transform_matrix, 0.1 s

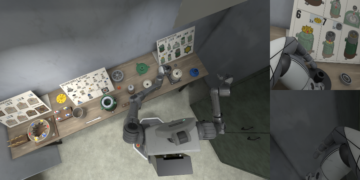R 520 -557 291, 76 12 -64, 16 -99 0, 21, tips 14 25 134, 16 77 136, 7 47 80, -11 43 71. L 727 -177 29, 30 -76 -57, -93 -37 -1, 21, tips 14 -25 134, 16 -77 135, 7 -47 80, -11 -44 71. Base. Camera 97 202 1436, 28 -1 -96, -7 -100 -1
right matrix: 0.633 0.155 0.758 0.520 0.100 -0.988 0.119 -0.557 0.768 0.001 -0.641 0.291; gripper: 0.021; thumb: 0.014 0.025 0.134; index: 0.016 0.077 0.136; middle: 0.007 0.047 0.080; ring: -0.011 0.043 0.071
left matrix: 0.208 -0.929 0.305 0.727 -0.536 -0.369 -0.759 -0.177 0.818 -0.005 -0.575 0.029; gripper: 0.021; thumb: 0.014 -0.025 0.134; index: 0.016 -0.077 0.135; middle: 0.007 -0.047 0.080; ring: -0.011 -0.044 0.071
base: 0.000 0.000 0.000

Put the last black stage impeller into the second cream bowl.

right matrix: 0.633 0.156 0.759 0.520 0.100 -0.988 0.119 -0.557 0.768 0.001 -0.641 0.291; index: 0.016 0.078 0.135; middle: 0.007 0.047 0.081
left matrix: 0.209 -0.929 0.306 0.730 -0.536 -0.371 -0.758 -0.184 0.818 -0.006 -0.576 0.023; middle: 0.006 -0.048 0.080; ring: -0.011 -0.044 0.070
